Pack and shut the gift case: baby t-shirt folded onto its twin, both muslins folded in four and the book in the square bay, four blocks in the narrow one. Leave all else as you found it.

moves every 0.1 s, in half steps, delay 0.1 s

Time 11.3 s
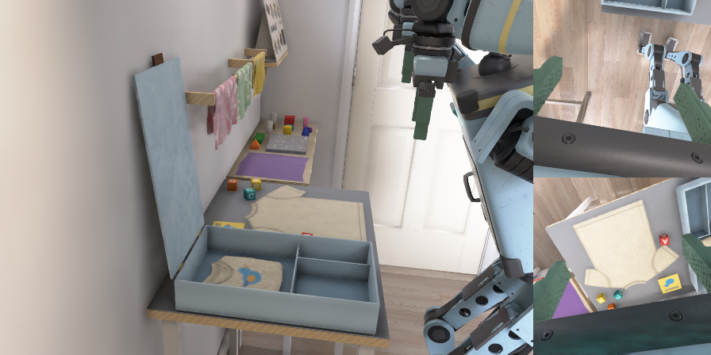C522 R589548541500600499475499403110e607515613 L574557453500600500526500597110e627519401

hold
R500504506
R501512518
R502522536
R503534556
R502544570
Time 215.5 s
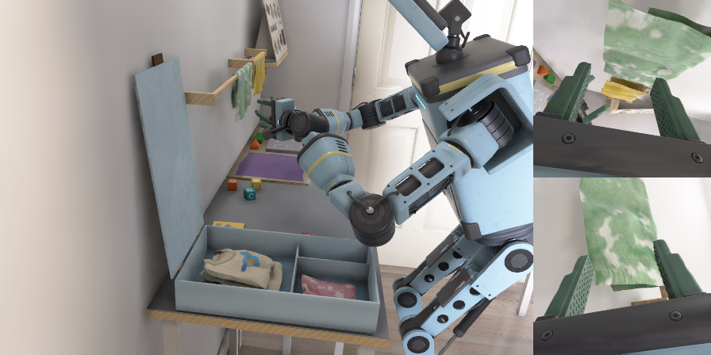C522 R502592635441445441573432490060e606613693 L501584586441505581493400501059e565618482

hold
hold
hold
L498502501501502502500
L498502501500504506500
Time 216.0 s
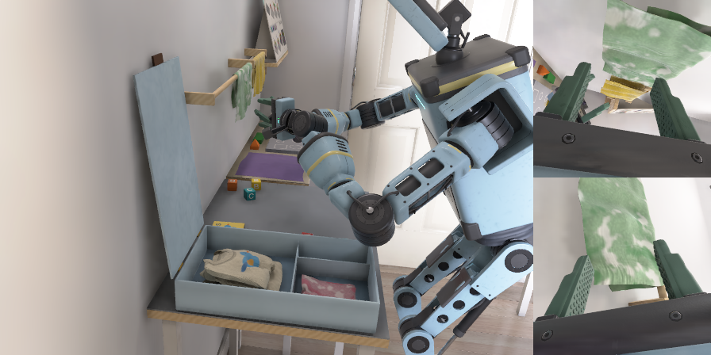C522 R502592635441445441573433489060e606613693 L501584587442504581494400501059e565618481

L496504499501506510500
L496506499501506516500
L496508499501508518500
L496506501502508520500
L494506500502506520500
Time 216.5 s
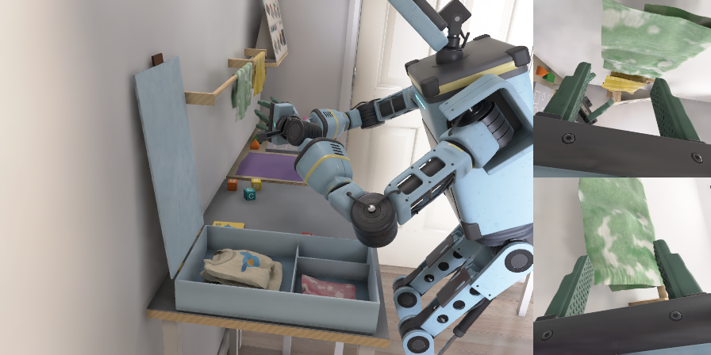C522 R502592635441445441573433489060e606613694 L500585587447495585509400500059e566616478

L496508501504506520500
L496506501504506522500
L494506502504504522500
L494508502506502521500
L496508501506502519500
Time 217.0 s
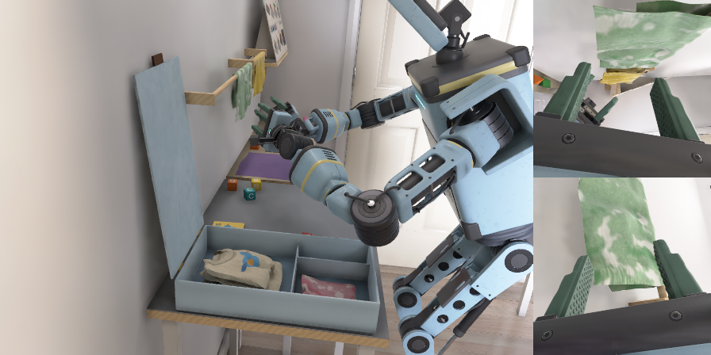C522 R502592635441445441573433489060e606613694 L499587587452483586527404496059e565613476

L496506501506502519500
L496506501506500519500
L498506501504498513500
L498502501502498508500
R500500500 L498500501501500504500
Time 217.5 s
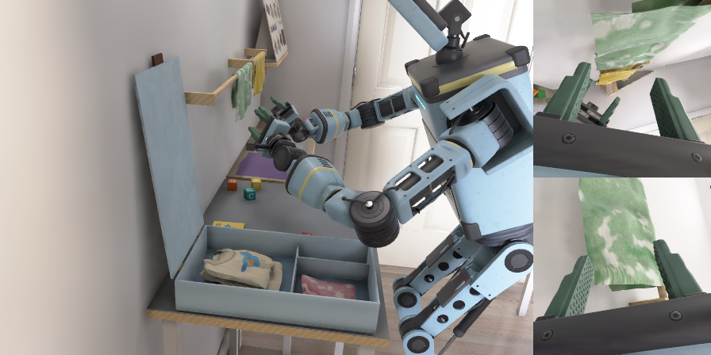C522 R502592635441445441573433489060e606613694 L498588587456471585542410491059e565615477

hold
hold
hold
L500502500501500502500
L499502498504498505500
L498504499505496511500
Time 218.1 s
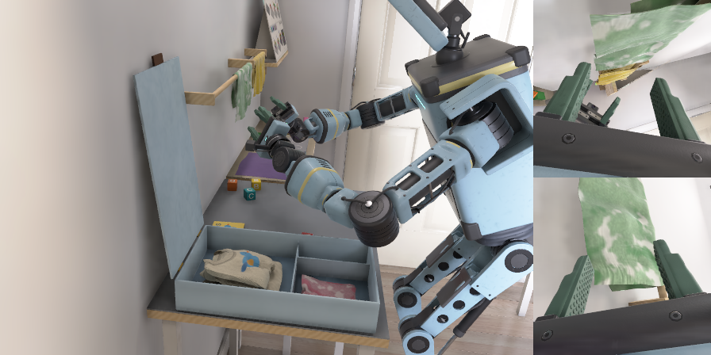C522 R502592635441445441573433489060e606613693 L497589587457469585544411490059e566616478

L496506501505496515500e502510512
L497506503505496517500
L496506501507494517500e500508513
L496506501507494517500
L496504501505494517500
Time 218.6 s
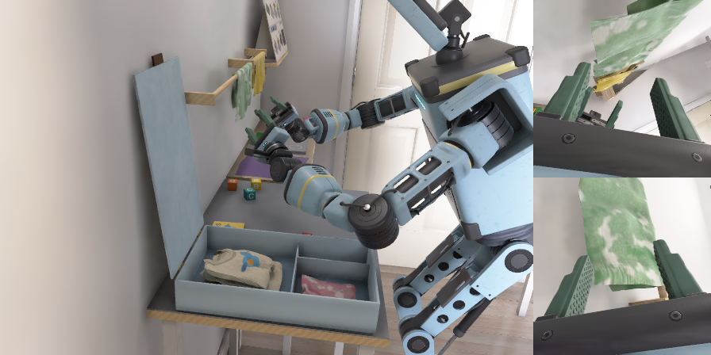C522 R502592635441445441573433489060e606613693 L496590587458457580558420488059e566619481

L496506501505492517500
L496506501507492517500
L496504501507492517500
L498504499505492515500
L498504501503494510500e502504512
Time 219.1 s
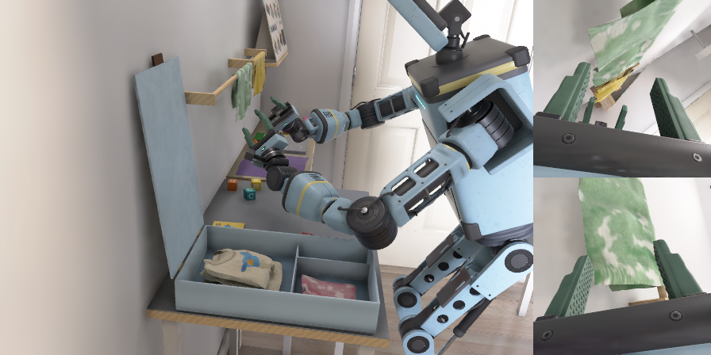C522 R502592635441445441573433489060e606613694 L495591587460447575571431488059e567623487

L498502501502496506500
L500500500501498504500
L500502500
hold
hold
R496500501 L496500501
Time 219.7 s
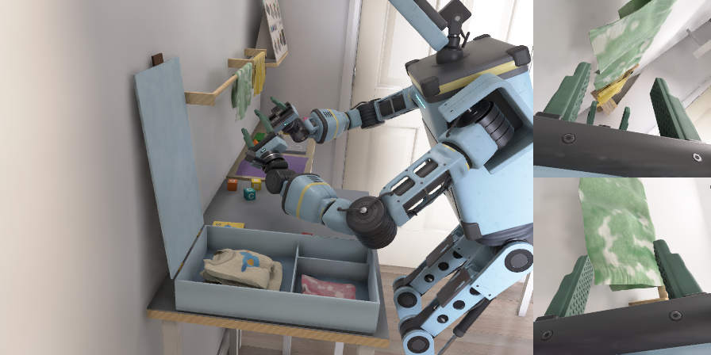C522 R502592635441445441573433489060e606612693 L495592587461445573573433489059e567623488

R490500501 L490500503
R482498503 L482498503
R474498504 L476498503500498500500
R470498505e472486490 L472498504
R470498505501500502500e470480490 L473496506
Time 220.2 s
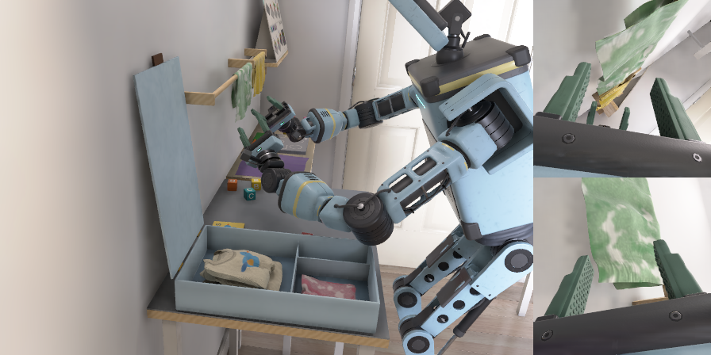C522 R497591636441445441573433490060e601611691 L491591588460445573574433490059e564620491

R471494507e472482490 L473492506
R472492504 L475492506
R480494504 L482494503
R488496503 L488496502
L494498502
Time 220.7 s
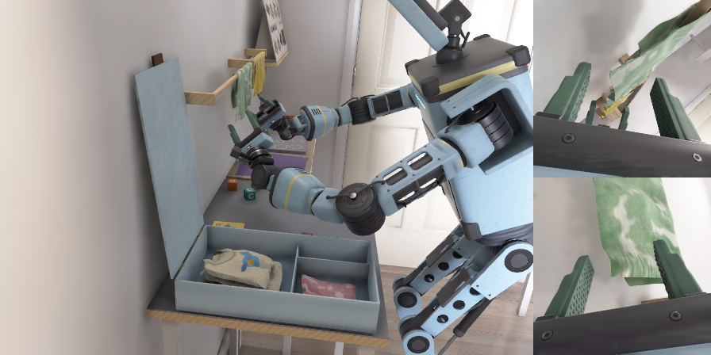C522 R490590638441445441574433489060e596608689 L484590590460445573574433490059e561617495

hold
hold
hold
R500500500500500500485 L500500500500500500485
hold
hold
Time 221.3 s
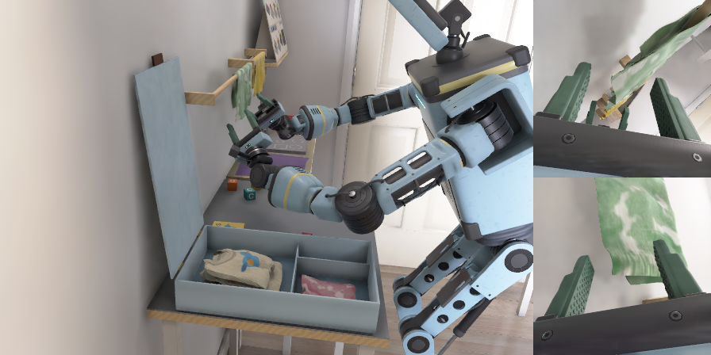C522 R490590638441445441574433489047e596608689 L484589590460445573574433490050e561617495

hold
R500500500500500500485 L500500500500500500485
hold
hold
hold
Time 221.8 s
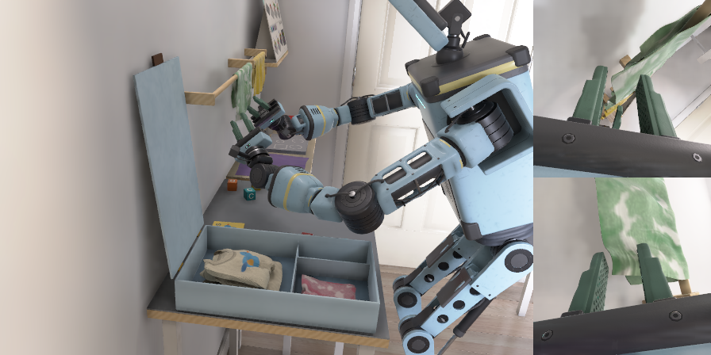C522 R490590638441445441574433489030e596608689 L484589590460445573574433490029e561617495

R500500500500500500488 L500500500500500500488
hold
R500500500500500500491 L500500500500500500482
R500500500500500500491
R500500500500500500495
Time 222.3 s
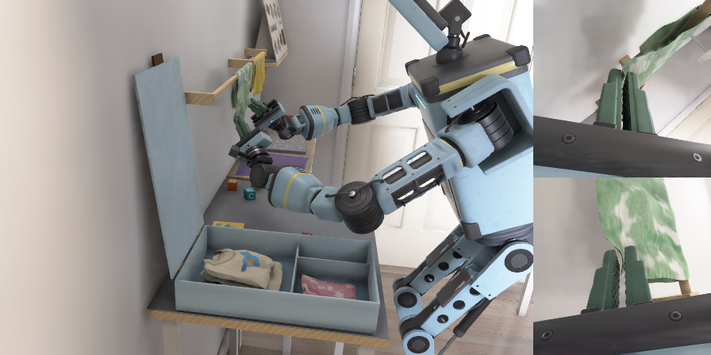C522 R490590638441445441574433489008e596608689 L484589590460445573574433490001e561617495

R500500500500500500492
hold
hold
hold
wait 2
R506498498499502496500 L506498498497502497500
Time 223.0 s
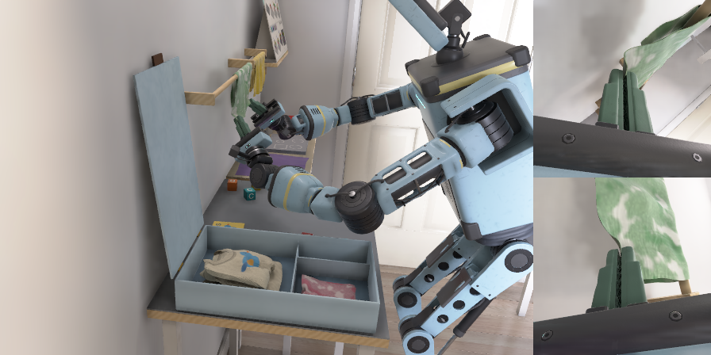C522 R490590638441445441574433489002e596608689 L484589590460445573574433490001e561617495

R516492497496502493500 L513494496494504493500
R529484498494504487500 L527486494491508490500
R539480497493506483500 L536480495489512484500
R542474494492506479500 L538474495488512481500
R540470494491506478500 L538470495487512479500
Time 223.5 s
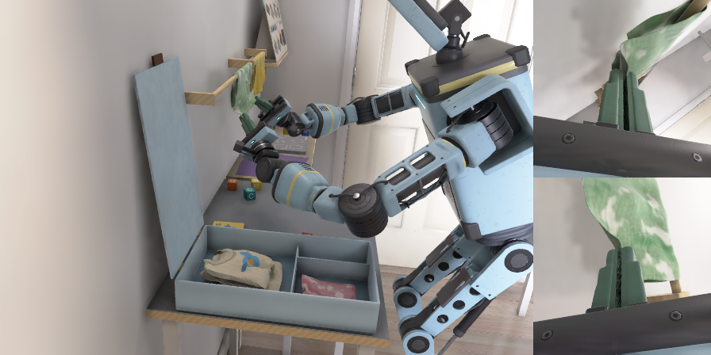C522 R497586637433449446565425490002e606610695 L490586589460455580565425490001e562614484

R536468495491506478500 L536466494489512476500
R530466497493506477500 L532466495489510476500
R524468497494504479500 L524468497494506479500
R520468490497502482500 L518472499496502480500
R519470492497500482500e509590424 L516474499496500480500
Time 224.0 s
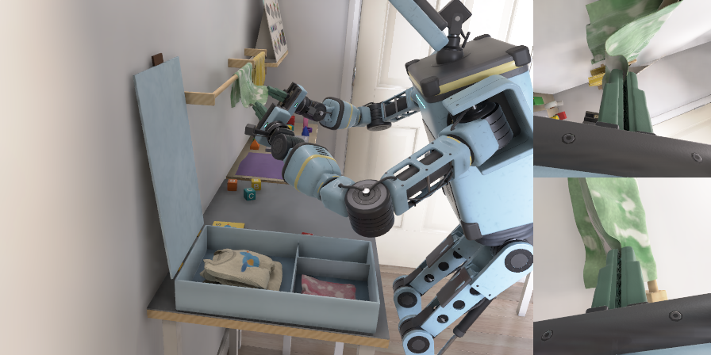C522 R506577635421461453548412493002e616620693 L499578587459471587547412493001e562608475

R521468500498500478500e497590407 L520468496498500478500
R524464503496502474500e485558421 L522462498499498475500
R522462504496502472500e475520457 L524460497498496473500
R521462502496500472500e467492487 L522458496498494471500
R518464499498496471500e464476505 L518462497498492471500e496520541
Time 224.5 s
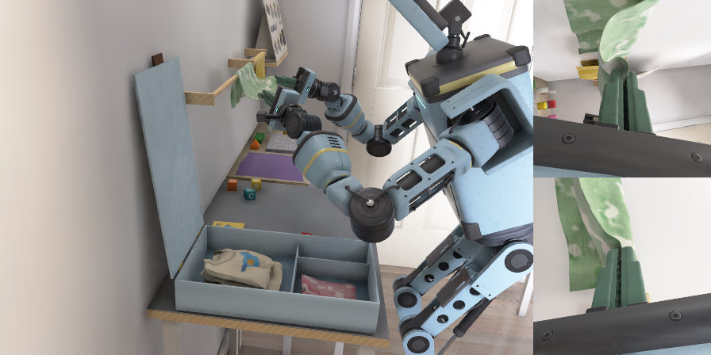C522 R512568634414478454526404497002e611633677 L505568587452484586526404496001e564615480

R518462497498496471500 L516462497498492473500
R516462497498496471500 L514462498496492474500
R514462498498496471500 L514460498496492472500
R510462499496496472500 L512460498496494472500
R508462500496496474500 L510460499494494473500
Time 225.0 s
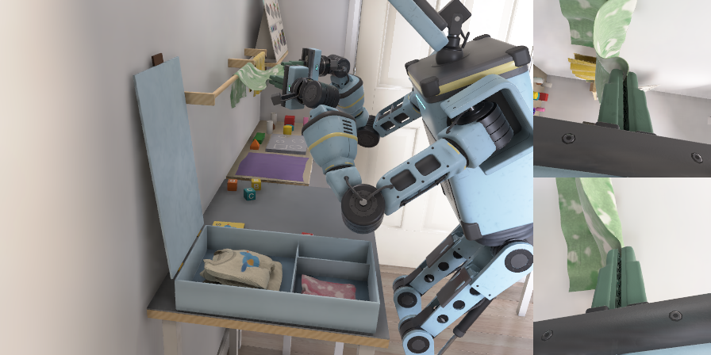C522 R517557634413500451500400500002e600620682 L510557586444500583500400500001e558611489

R508462500496496474500 L508460498494494473500
R510462499496496472500 L508460498496494472500
R510462499498496471500 L510460499496494472500
R510460499496496472500 L512460498494494473500
R512458498496496472500 L512458498494494473500
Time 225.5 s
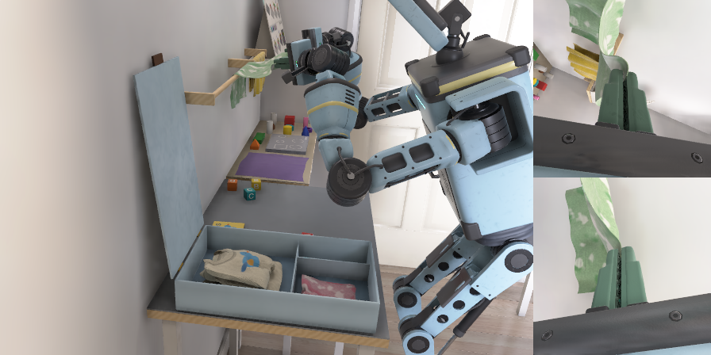C522 R519547634417518448476403504002e591606685 L512547585442517580477403503001e551599494

R516456497496496472500 L516456497496496472500
R520452498496498472500e466430491 L520452496496498472500
R524452497496498472500e470430490 L524450497496498472500
R524450497496498474500 L524450497494498475500
R522454498497498476500 L522452498495498476500
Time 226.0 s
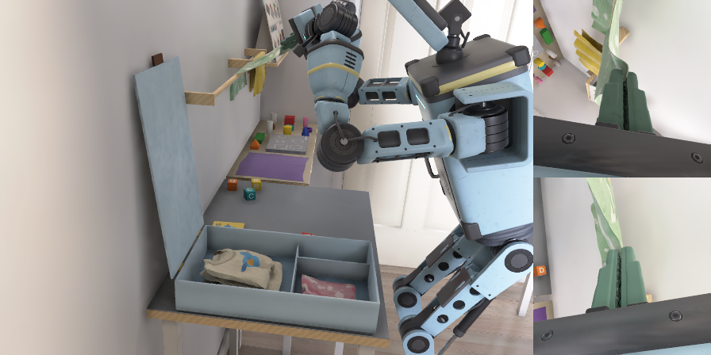C522 R525533633427539444449414507002e581582684 L518533584447538576449414507001e546577502

R518464497497500482500 L518464497496500480500
R512478497497500488500e499466502 L512478498498500488500
R504490499e504482507
L500498500499500498500
R500500500500500500500
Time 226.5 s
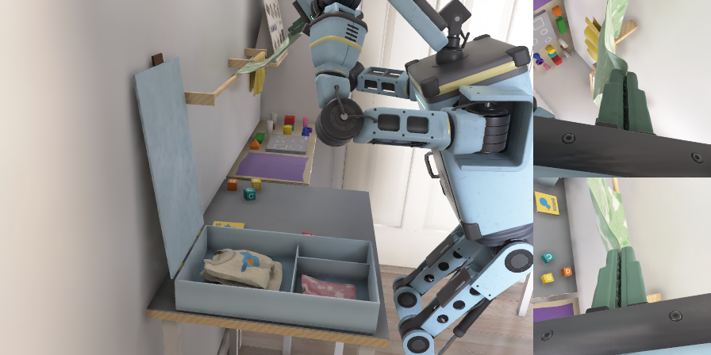C522 R528526632433546442439421509002e580574684 L521526584451546575439421509001e545569505

L500500500
hold
hold
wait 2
R503506497499500496500 L503504497501500496500
R508512493499500490500e507494510 L508510493500500492500
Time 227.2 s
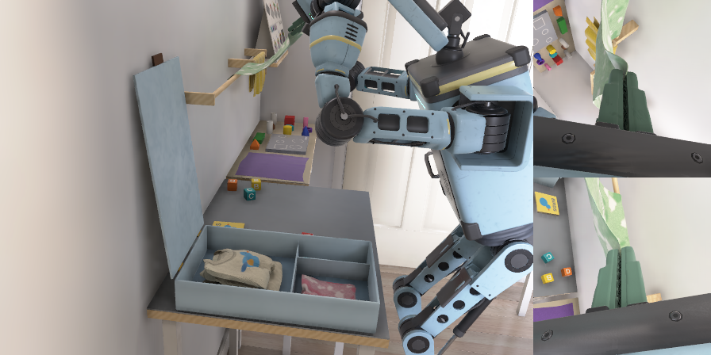C522 R528527632433546442438422509002e580574684 L522527584452546575438422509001e545569505

R519520486499500484500e517488522 L519520486497500484500
R528528483498500478500e519488521 L526528482497500476500e500504485
R532536480496500472500e516492518 L529534479496500474500e504500470
R529540477496500472500e510498512 L529538477496500472500e504500459
R526542474496498474500e513500515 L526542474496500474500e506504457
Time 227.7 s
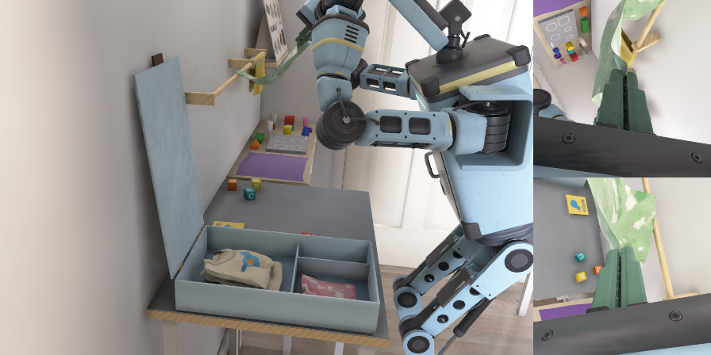C522 R534534628442557441425435511002e584572689 L527533579461556573425435510001e546570501

R523550472496498474500e512506513 L523548472497500476500e505518461
R521552471497500476500 L521552471497502476500e509520453
R516558470498500478500 L518558470497502476500e512524448
R516560468496500478500 L515560466498500478500e513534459
R516560468496500478500 L513560467496500478500
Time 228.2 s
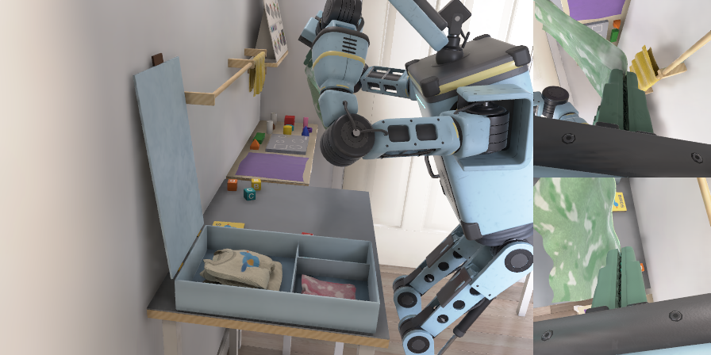C522 R540550619458567439411456513002e585577690 L533550570477566571411456512001e548577486

R516558470498500478500 L516558468496500478500
R516558468498498478500 L516558468496500478500
R516558468496498480500 L515558466496500480500
R517556468497500482500 L517558466499500482500
R519556467497500484500 L519556467499500484500
